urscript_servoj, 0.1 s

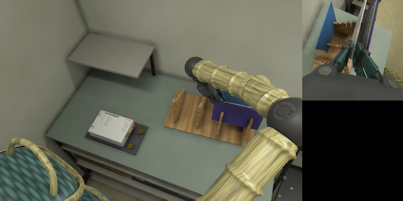R joints 124 27 46 98 -81 -88 144, 777 -236 276, 3 -53 -85, -100 -6 0, 12. Torso joints 710. Base. Camera 91 -293 1213, 51 31 -80, 39 -92 -11
servoj([2.1579, 0.4754, 0.8015, 1.7169, -1.4196, -1.5305, 2.5129])
rq_move(228)
set_torso([0.710])
set_base([0.000, 0.000, 0.0000])

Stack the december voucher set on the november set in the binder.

servoj([2.1573, 0.4742, 0.8017, 1.7163, -1.4188, -1.5303, 2.5134])
rq_move(255)
set_base([0.000, 0.000, 0.0001])
